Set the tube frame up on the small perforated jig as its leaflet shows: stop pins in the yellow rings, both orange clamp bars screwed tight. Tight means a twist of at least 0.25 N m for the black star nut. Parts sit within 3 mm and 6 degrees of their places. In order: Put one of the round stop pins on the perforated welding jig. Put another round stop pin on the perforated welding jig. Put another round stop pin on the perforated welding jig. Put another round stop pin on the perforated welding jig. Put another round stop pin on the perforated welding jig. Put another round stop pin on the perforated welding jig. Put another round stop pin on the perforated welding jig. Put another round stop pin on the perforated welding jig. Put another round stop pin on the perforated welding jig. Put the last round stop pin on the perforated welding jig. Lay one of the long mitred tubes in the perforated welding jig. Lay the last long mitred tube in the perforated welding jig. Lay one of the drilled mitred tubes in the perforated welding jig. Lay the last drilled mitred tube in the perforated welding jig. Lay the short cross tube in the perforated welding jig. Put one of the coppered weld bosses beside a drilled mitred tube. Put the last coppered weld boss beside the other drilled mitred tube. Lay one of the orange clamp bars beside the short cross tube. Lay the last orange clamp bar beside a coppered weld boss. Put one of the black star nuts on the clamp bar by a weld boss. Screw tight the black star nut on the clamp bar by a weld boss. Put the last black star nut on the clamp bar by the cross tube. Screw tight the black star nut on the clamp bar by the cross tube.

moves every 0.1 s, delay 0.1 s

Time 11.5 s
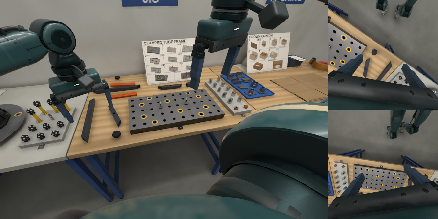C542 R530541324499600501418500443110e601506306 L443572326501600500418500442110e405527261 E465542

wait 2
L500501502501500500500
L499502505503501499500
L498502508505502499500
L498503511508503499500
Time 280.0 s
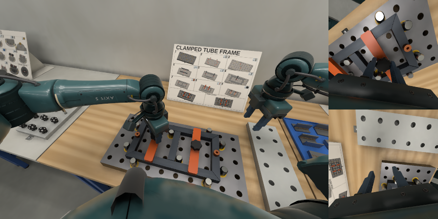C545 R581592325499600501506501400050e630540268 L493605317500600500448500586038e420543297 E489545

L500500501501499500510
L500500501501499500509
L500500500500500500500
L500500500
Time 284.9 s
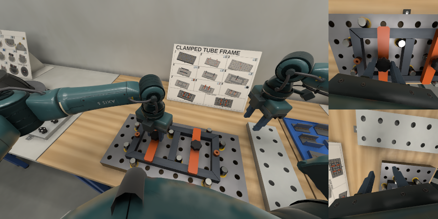C545 R581593325499600501506501400050e630540268 L493605317500600500583500444037e420550296 E489545

L498500499500555501500
L498500500500556501500
L498500500500556501500
L498500500500555501500
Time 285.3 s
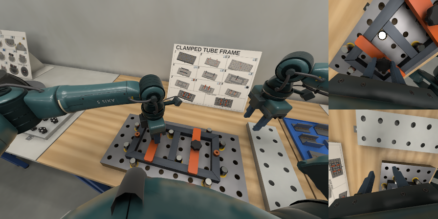C545 R581593325499600501506501400050e630540268 L493605317500600500516500401037e420548297 E489545

L498500500500556501500
L498500501500555501500
L498500501500555501500
L498500501500556501500
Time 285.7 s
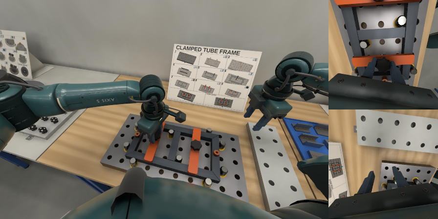C545 R581592325499600501506501400050e630540268 L493605317501600500448500415037e420547297 E489545

L498500501500556501500
L498500501500555501500
L499500501500555501500
L499500502500556500500
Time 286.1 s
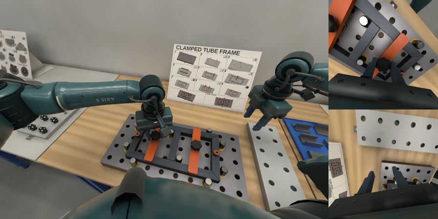C545 R581592325499600501506501400050e630540268 L493605317500600499401500490037e420545297 E489545

L499500502500556500500
L499500501501553500500
L500500501501544500500
L500500501500532500500
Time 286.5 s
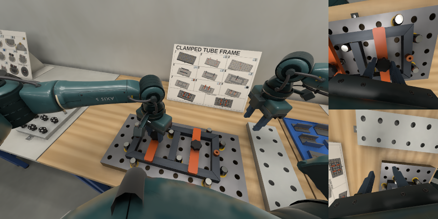C545 R581592325499600501506501400050e630540268 L493605317500600500424500565037e420544297 E489545

L500500501500518500500
hold
hold
L500500501500500500510
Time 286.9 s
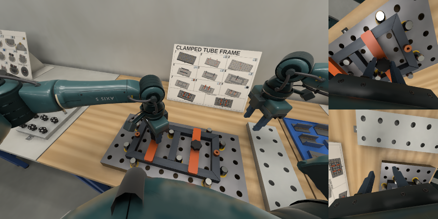C545 R581592325499600501506501400050e630540268 L493605317500600500447500585037e420544297 E489545

hold
hold
hold
L500500500500498500500
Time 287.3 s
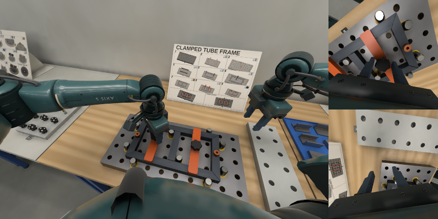C545 R581592325499600501506501400050e630540268 L492605317500600500447500585047e420544297 E489545

L500500500500488500500
L500500500500476500500
L500500500500462500500
L500500500501451500500
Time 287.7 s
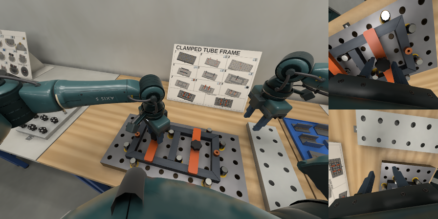C545 R581592325499600501506501400050e630540268 L493605317500600500433500575047e420544297 E489545

L500500500501446500500
L500500499500444500500
L500500499500444500500
L500500500500445500500
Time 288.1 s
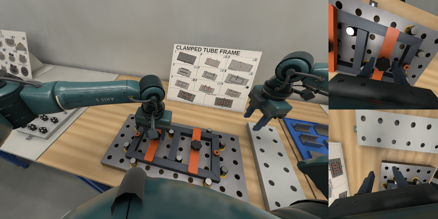C545 R581592325499600501506501400050e630540268 L493605317500600500400500508047e420545297 E489545

L500500500500445500500
L500500500500444500500
L500500500500444500500
L500500500500445500500
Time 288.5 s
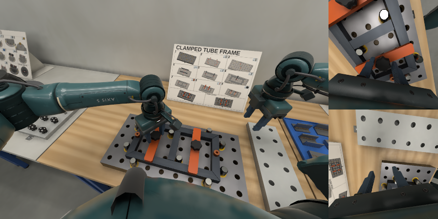C545 R581592325499600501506501400050e630540268 L493605317499600500426499432047e420546297 E489545

L500501500501444500500
L500501500501445500500
L500500500500445500500
L500500500500445499500
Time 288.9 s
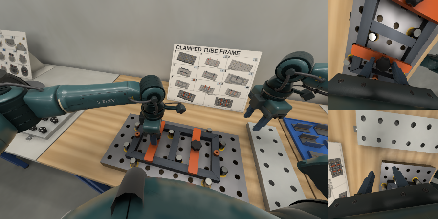C545 R581592325499600501506501400050e630540268 L493605317499600500499500400047e420548297 E489545

L500500500500444500500
L500500500500445500500
L500500500501445500500
L500500500501444500500
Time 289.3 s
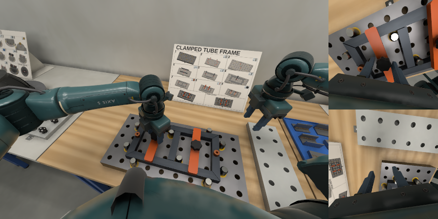C545 R581592325499600501506501400050e630540268 L493605317500600499564500424047e420550296 E489545

L500500500500445500500
L500500500500445500500
L500500500500444500500
L501500500500445500500e501502500
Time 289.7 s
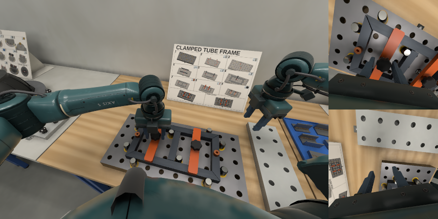C545 R581592325499600501506501400050e630540268 L492605317500600500600500505047e420552296 E489545

L500500500500445500500
L500500500500446500500
L500500500500456500500
L500500500500468500460
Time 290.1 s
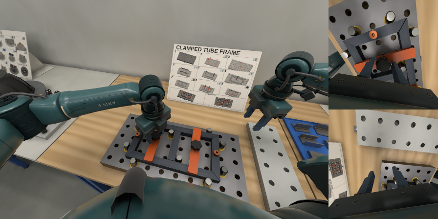C545 R581592325499600501506501400050e630540268 L493605317500600500565500576047e420554296 E489545

L500500500500483500460
L500500500500494500460
L500500500500499500461
L500500500500502500500
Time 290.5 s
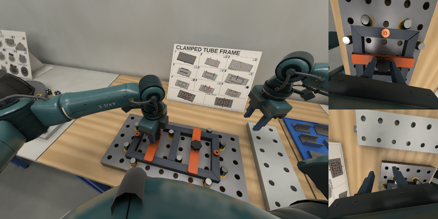C545 R581592325499600501506501400050e630540268 L493605317500600500540500592038e420555296 E489545

L500500500500512500500
L500500500500524500500
L500500500500538500500
L500500500500550500500
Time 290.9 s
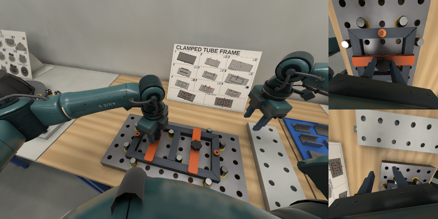C545 R581592325499600501506501400050e630540268 L493605317500600500555500584038e420554296 E489545

L500500500500555500500
L500500500500556500500
L500500500500556500500
L499500500500555501500
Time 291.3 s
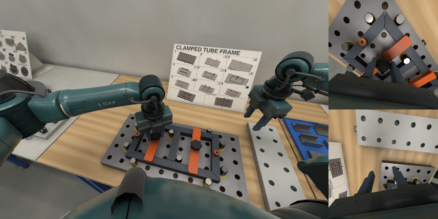C545 R581592325499600501506501400050e630540268 L493605317500600500598500522038e420552296 E489545

L499500499500555501500
L499500499500555501500
L499500500500556501500
L499500500500556501500
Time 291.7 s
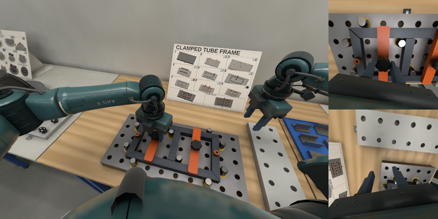C545 R581592325499600501506501400050e630540268 L493605317500600500583500444038e420550296 E489545

L499500500500555501500
L499500500500555501500
L498500500500556501500
L498500500500556501500
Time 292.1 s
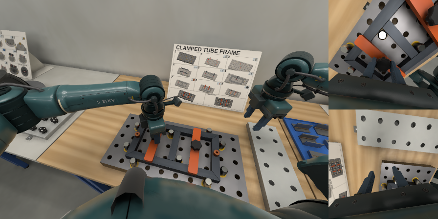C545 R581592325499600501506501400050e630540268 L493605317500600500517500401038e420548297 E489545

L498500500500556501500
L498500500500556501500
L498500501500556501500
L499500501500556501500
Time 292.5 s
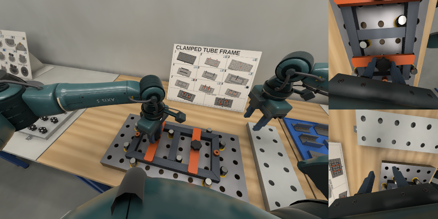C545 R581592325499600501506501400050e630540268 L493605317500600500439500421038e420546297 E489545

L499500501500555501500
L499500501500555501500
L499500501500556500500
L499500501500556500500
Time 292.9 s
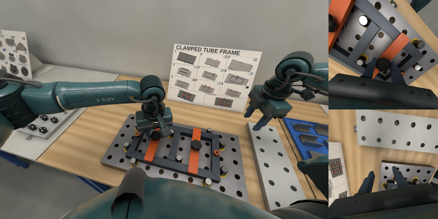C545 R581592325499600501506501400050e630540268 L493605317500600500400500490038e420545297 E489545

L499500501500555500500
L499500501500553500500
L499500501500544500500
L500500501500532500500
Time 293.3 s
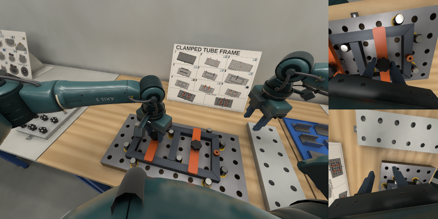C545 R581592325499600501506501400050e630540268 L493605317500600500418500558038e420544297 E489545

L500500501500517500500
L500500501500506500500
hold
hold
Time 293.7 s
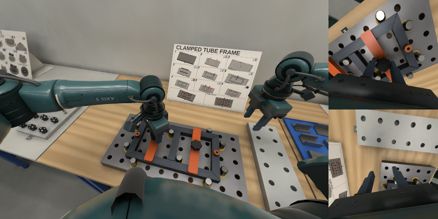C545 R581592325499600501506501400050e630540268 L493605317500600500447500585038e420543297 E489545

L500500501500500500510
L500500501500500500509
hold
hold
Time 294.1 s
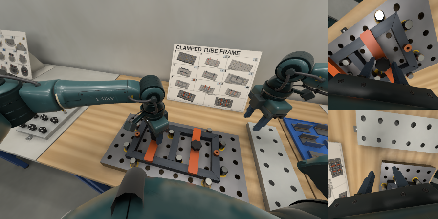C545 R581592325499600501506501400050e630540268 L493605317500600500448500585047e420543297 E489545

L500500499500494500500
L500500499500483500500
L500500500500469500500
L500500500500455500500
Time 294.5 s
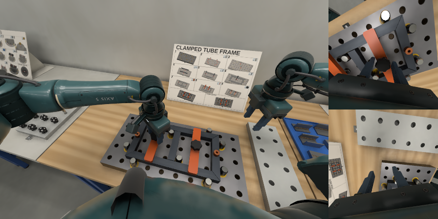C545 R581592325499600501506501400050e630540268 L493605317500600500434500575047e420543297 E489545

L500500500500448500500
L500500500500445500500
L500500500501445500500
L500500500501444500500
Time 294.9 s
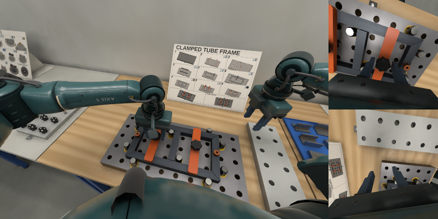C545 R581592325499600501506501400050e630540268 L493605317500600500400500508047e420545297 E489545

L500500500500445500500
L500500500500445500500
L500500500500444500500
L500500500500445500500
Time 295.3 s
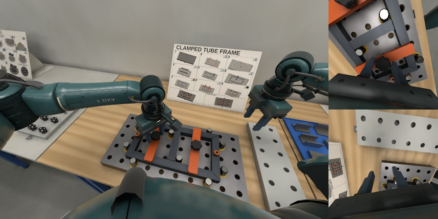C545 R581592325499600501506501400050e630540268 L493605317499600500426500433047e420546297 E489545

L500500500500445500500
L500500500500445500500
L500500500501445500500
L500500500501444500500
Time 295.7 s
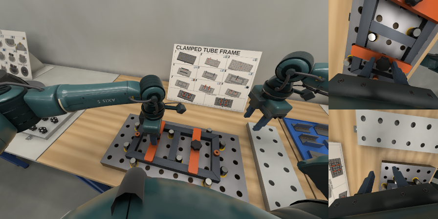C545 R581592325499600501506501400050e630540268 L493605317500600499498499400047e420547297 E489545

L500500500500445500500
L500500500500445500500
L500500500501445500500
L500500500501445500500
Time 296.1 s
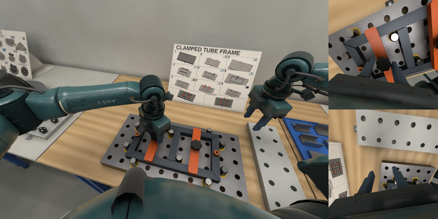C545 R581592325499600501506501400050e630540268 L493605317500600500572500431047e420549297 E489545

L500500500500445500500
L500500500500444500500
L500500500500444500500
L500500500500445500500
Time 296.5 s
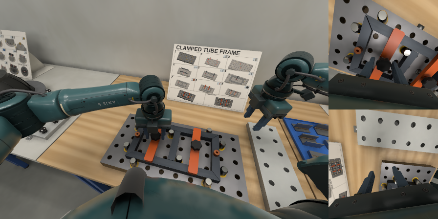C545 R581592325499600501506501400050e630540268 L493605317500600500600500504047e420552296 E489545

L500500500501444500500
L500501500501445500500
L500501500500451500500
L500500500500461500500
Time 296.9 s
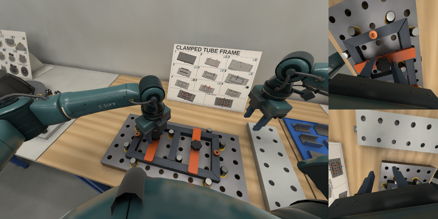C545 R581592325499600501506501400050e630540268 L492605317500600500566500575047e420554296 E489545

L501500500500475500460
L500500500500489500460
L500500500500498500460
L500500500500500500490
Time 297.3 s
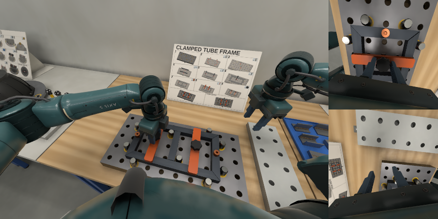C545 R581592325499600501506501400050e630540268 L493605317500600500540500592039e421556296 E489545

L500500500500500500490
L500500500500500500490
L500500500500507500500
L500500500500517500500
L500500500500531500500
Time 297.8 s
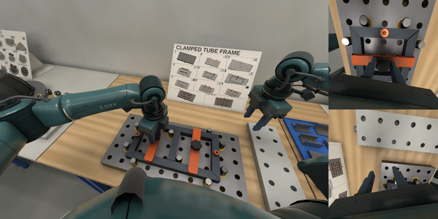C545 R581592325499600501506501400050e630540268 L493605317500600500543500590038e421556296 E489545

L500500500500544500500
L500500500500552500500
L500500500500554500500
L499500500500555500500
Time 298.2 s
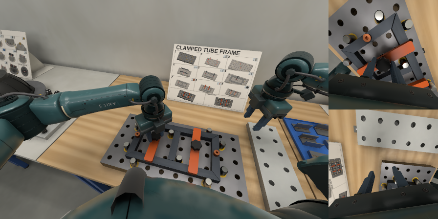C545 R581592325499600501506501400050e630540268 L493605317500600500591500542038e420554296 E489545

L499500500499555500500
L499500500499555500500
L499500500500555501500
L499500500500554501500
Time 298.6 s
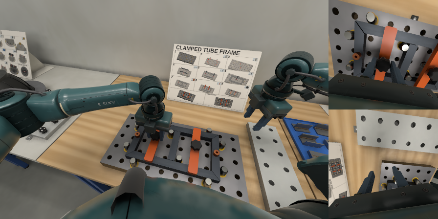C545 R581592325499600501506501400050e630540268 L493605317500600500596500472038e420551296 E489545

L499500500500555501500
L499500500500556501500
L499500500500555501500
L499500500500554501500
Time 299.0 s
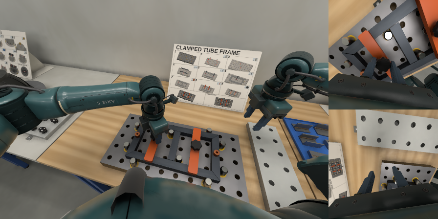C545 R581592325499600501506501400050e630540268 L493605317501600500537500407038e420549297 E489545

L499500500500555501500
L499500500500556501500
L499500500500555501500
L499500500500555501500
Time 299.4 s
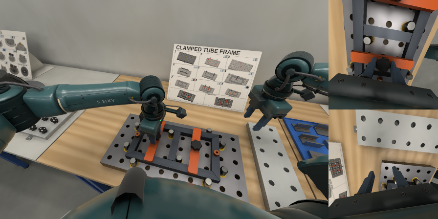C545 R581592325499600501506501400050e630540268 L493605317500600500459500409038e420547297 E489545

L499500501500555501500
L499500501500555501500
L499500501500555501500
L499500501500555501500
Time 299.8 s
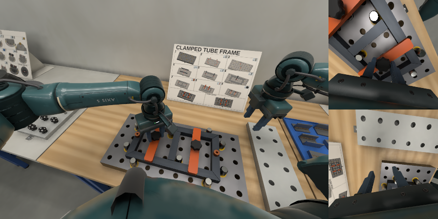C545 R581592325499600501506501400050e630540268 L493605317500600500406500467038e420546297 E489545

L499500501500556501500
L499500500500550500500
L499500499500540500500
L499500499500528501500
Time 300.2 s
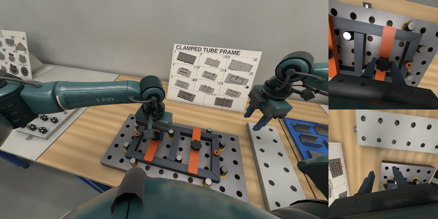C545 R581592325499600501506501400050e630540268 L493605317500600500407500537039e420544297 E489545

L499500500500515501490
L499500500500506500490
L499500500500503500490
hold
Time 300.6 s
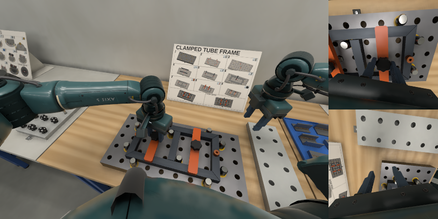C545 R581592325499600501506501400050e630540268 L493605317500600500415500552038e420544297 E489545

hold
hold
hold
L499499500500502500511
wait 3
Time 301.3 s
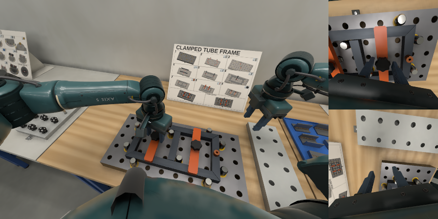C545 R581592325499600501506501400050e630540268 L493605317500600500415500553049e420544297 E489545

hold
hold
L500492500
L497484499
L483481495500497500500
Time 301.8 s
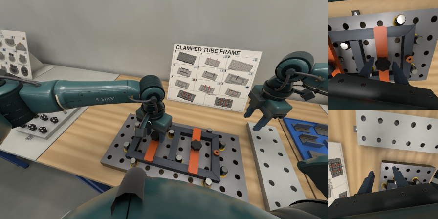C545 R581592325499600501506501400050e630540268 L493604317500600500416500554049e420543297 E489545

L466483490500493500500
L453489487500489500500
L446494485499487500500
L443497484499484500500
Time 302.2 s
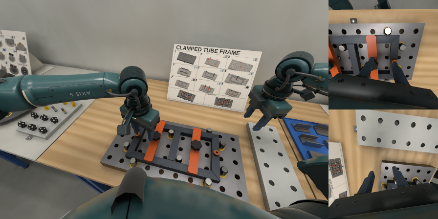C545 R581592325499600501506501400050e630540268 L480597314500600501411500546049e408540292 E489545

L443498484500482501500
L443498484500481501500
L443497484499480500500
L443497483499479500500
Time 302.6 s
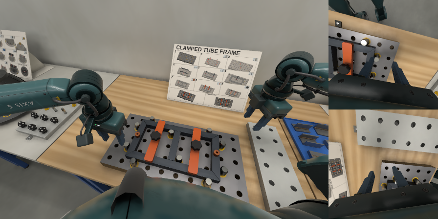C545 R581592325499600501506501400050e630540268 L456596307500600501402500522049e387539276 E489545

L443498483499478500500
L444498484500478500500e472497446
L443498484500477501500e478496443
L444497485500478501500
